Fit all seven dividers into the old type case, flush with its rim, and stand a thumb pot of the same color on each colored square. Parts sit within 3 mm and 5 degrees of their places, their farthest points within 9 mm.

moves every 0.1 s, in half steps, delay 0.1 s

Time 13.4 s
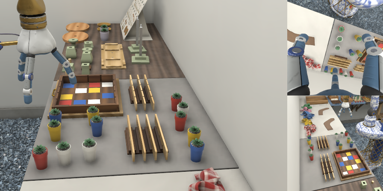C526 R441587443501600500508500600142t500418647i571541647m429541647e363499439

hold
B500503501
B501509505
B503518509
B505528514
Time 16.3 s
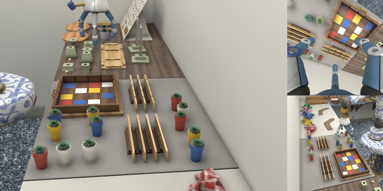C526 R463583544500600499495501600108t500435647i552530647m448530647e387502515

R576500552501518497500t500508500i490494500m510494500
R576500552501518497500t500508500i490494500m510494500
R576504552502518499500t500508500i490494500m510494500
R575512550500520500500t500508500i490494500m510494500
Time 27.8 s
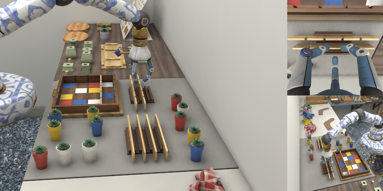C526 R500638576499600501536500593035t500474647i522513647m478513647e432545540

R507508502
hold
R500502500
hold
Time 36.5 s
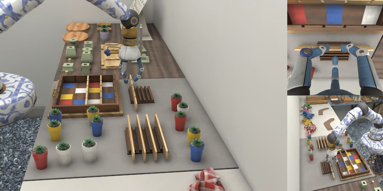C526 R490638574499600500536500593035t500475646i522513647m478513647e428537538

R507510502
hold
hold
hold
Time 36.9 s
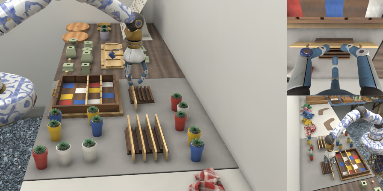C526 R493640575500600500536500593035t500475646i522513647m478513647e430540539

R497518497t500505500i496497500m504497500
R492536495
R494540496t500505500i496497500m504497500
R497530499t500505500i495498500m505497500e504514509
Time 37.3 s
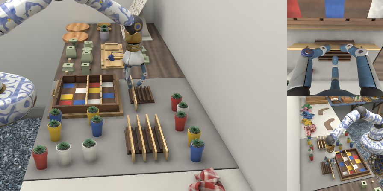C526 R492644574500600500536499593029t500478647i520511647m480511647e430541539

R499518498t500505500i495498500m505498500e501508508
Rt500505500i495498500m505498500
R502502499t500505500i495497500m505497500
R500502500t500505500i495497500m505497500
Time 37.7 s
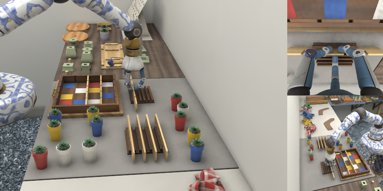C526 R492648574500600501536499593017t500484647i514509647m485509647e431543540

Rt500505500i495497500m505497500
Rt500505500i495497500m501499500
Rt500505500i499499499
Rt500506500i500500499
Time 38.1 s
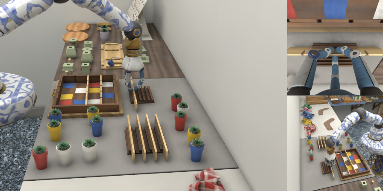C526 R492648574500600501536499593008t500489647i510505647m488507648e431543540

Rt500503499i497499499m504498498
R500502500t500509494i486493493m515491492
Rt500517488i476487484m525485483
Rt500523484i471484476m532481475
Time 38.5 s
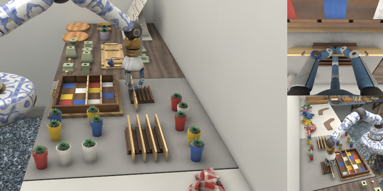C526 R492648574500600501536499593004t500492647i507504646m488507648e431543540

R500496500i473485477m531482475
R500482500
R497464499
R479446495
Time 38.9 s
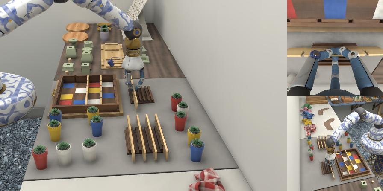C526 R492647574500600501536499593001t500493646i505502645m489507647e431542540

R455434494
R419440490500502500500
R392458486499502498500
R377476485499502498500
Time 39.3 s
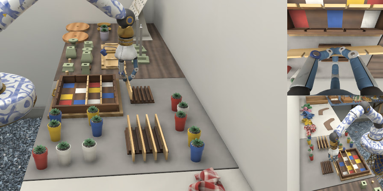C526 R483635572501600501537499593001t500493646i506502645m490507647e422529537

R372488485499504498500
R371496483
R371500483500504500500
R378504483500504500500
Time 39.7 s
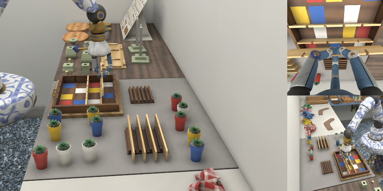C526 R456632569504600501539497592001t500493646i506502645m490507647e405514533

R389506485500502500500
R415510490
R444514494
R473514497
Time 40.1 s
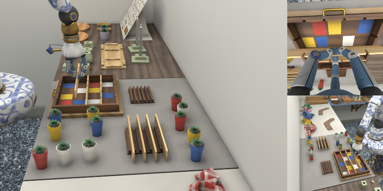C526 R433633565505600502540496592001t500493646i506502645m490507647e392507530

R493510498
R500506500
hold
hold
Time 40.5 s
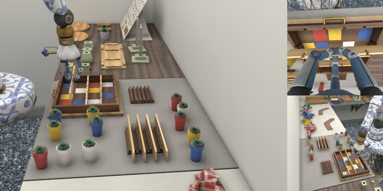C526 R430636565504600502540497592001t500493646i506502645m490507647e392507531

hold
R500510500502502499500
R498522501504502499500
R498524501
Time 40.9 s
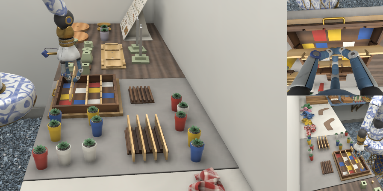C526 R429637565504600502541496591001t500493646i506502645m490507647e393507531

R500520500
R500518500
R500516500
R500512500
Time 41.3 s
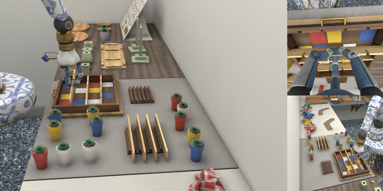C526 R429641565505600503541495591000t500493646i506502645m490507647e395509533

hold
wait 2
R501504502t500512493i485492490m516490490
R501506502500498500500t500501500i499500500m501500500
R500506500499496498500t500499500i501500500m499500500
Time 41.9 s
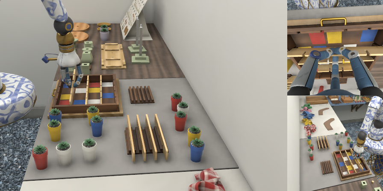C526 R429642565505600503541495591001t500493646i506501645m489506647e396510534

R500502500499494498500t500499500i501501500m499501500
R503482501500494500500t500498499i501501499m499501499
R504460500498496501500t500498499i502501499m499501499
R511462500t500491499i508506500m494504499
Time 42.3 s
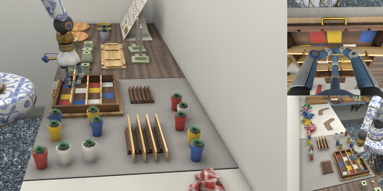C526 R430640565505600503537495593007t500489646i508503645m487508647e396509534

R516478502497498499500t500489500i510507501m494503500
R516494502t500492500m496502500
R511504500t500497501i504503501m499500500
R504518499
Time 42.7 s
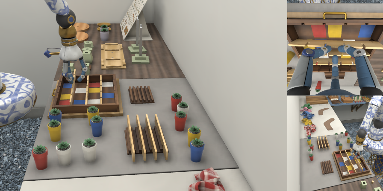C526 R433636565506600502536496593024t500480646i517509646m482511647e393508531

R500528500
R500532500i501501501
R502538499
R502540499
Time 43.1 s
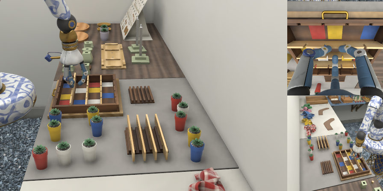C526 R433641565506600502536496593023t500481646i517510646m482511647e397510534

R500538500t500498501i501501501
R500526500i501502501
R502526499t500497502
Rt500499501i499500501m503498499
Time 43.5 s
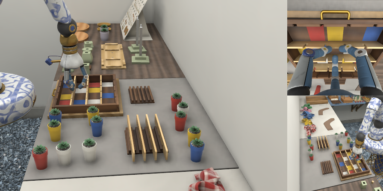C526 R433644565505600502536497593023t500482645i518510645m482511647e399512536

Rt500502500i494497499m507496497
R503522501t500504499i493495498m509495496
R503508501t500501500i496497499m504498498
R504490500t500495502i505502502m495503501
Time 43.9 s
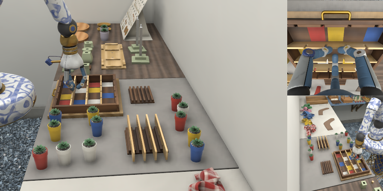C526 R432645565505600501536497593013t500484643i512508643m489507644e400512536

R517472489t500491503i510505503m489506503
R532458471t500492502i509505503
R558462450
R578474431501500502500m497502501
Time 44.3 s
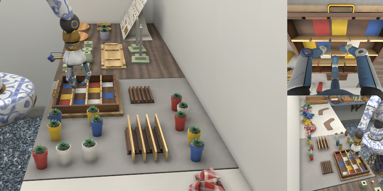C526 R438638561506600502536496593031t500476646i521512646m480512646e398510532

R589484421
R595490418
R595496418498500501500
R594500417e548526473
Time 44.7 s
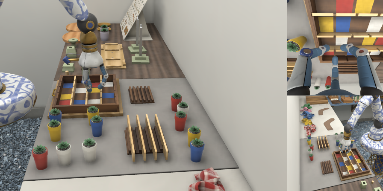C526 R458635544504600502536497593034t500475646i522512647m478513647e405511522

R594500417498500501500
R593500419
R595500418500500500500
R594500417501500502500
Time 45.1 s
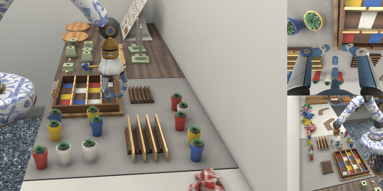C526 R478635527503600501536498593034t500475646i522512647m478513647e416517516

R592502417
R593502419498500501500
R595502418
R595504418
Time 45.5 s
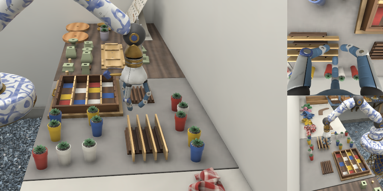C526 R499635509500600501536499593034t500475646i522512647m478513647e428528507

R590508422
R582512430500500500500
R563516446
R540520465
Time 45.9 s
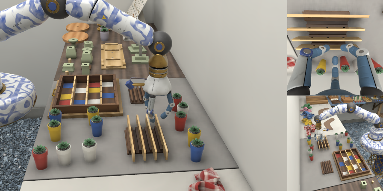C526 R518637493499600501536500593034t500475646i522512647m478513647e440547499

R520516484
R507510497
hold
hold
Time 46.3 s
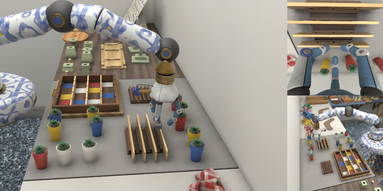C526 R522640490500600501536500593034t500475646i522512647m478513647e443556497

R500500500
hold
R499502498t500502500i497499500m502498500
R493514494t500504500i495498500m504497500
R489530489t500504500m504497500
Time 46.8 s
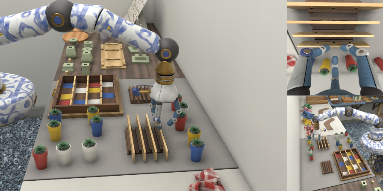C526 R522641490500600500536500593032t500476646i521512647m479512647e443556497

R493532492t500504500i495497500m505498500
R497528497t500504500i496497500m505498500
R498518501t500504500i496497500m505498500
R500508500t500504501i495497500m505497500
